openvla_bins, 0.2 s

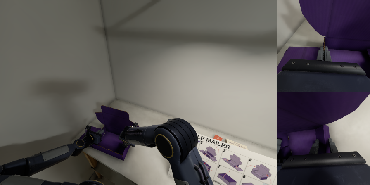R -76 343 731, -9 55 83, 91 39 -16, 33. L -284 298 809, 30 -7 95, 94 20 -28, 2. Base. Camera 760, 0 -82 -57

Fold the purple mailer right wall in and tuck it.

130 135 130 148 143 118 43 128 128 128 128 128 128 1 128 128 128
